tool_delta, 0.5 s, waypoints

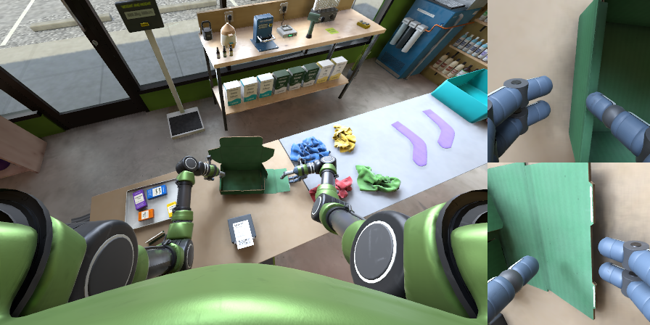R 253 897 404, -53 85 -2, 85 53 3, 50, tips 0 -34 146, 12 33 146, -12 33 146. L -153 846 392, 11 97 20, 99 -12 2, 28, tips 0 23 146, 12 -22 147, -12 -23 147. Base. Head 0 60. Camera 1735, 0 87 50, 100 0 0

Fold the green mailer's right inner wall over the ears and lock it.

R501446483500500500501t500500500i500500500m500500500 L498498507502499500501t500502500i500500500m500500500
